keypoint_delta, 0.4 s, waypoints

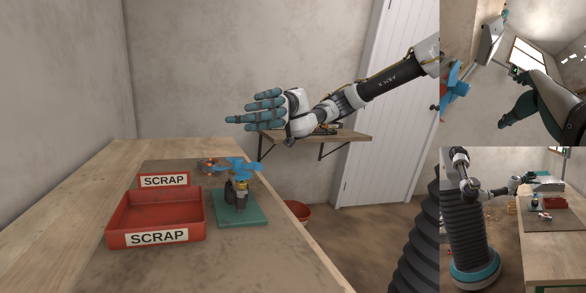R 40 75 389, -96 11 -26, 25 -12 -96, 96, tips 15 -12 123, 21 106 124, 4 106 125, -13 107 122, -28 104 102. Base. Camera 307, 1 31 95, 100 -2 0

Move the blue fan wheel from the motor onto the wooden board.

R449456509558612542473552552t500500500 B500500500
